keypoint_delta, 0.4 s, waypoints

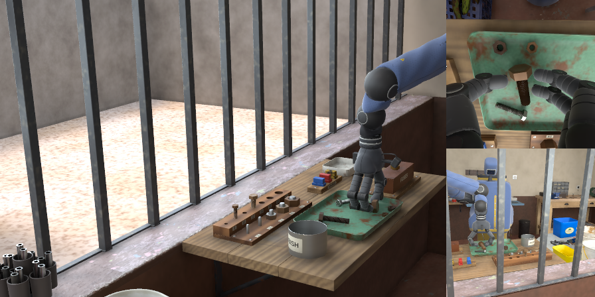R 384 668 1730, 0 100 0, -61 0 -79, 40, tips 0 -32 158, 15 30 160, -15 31 160. Base. Camera 684, -1 27 96, 100 4 0

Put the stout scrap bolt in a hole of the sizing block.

R500510500502500504496500496t500500500i500500500m500500500 B500500500
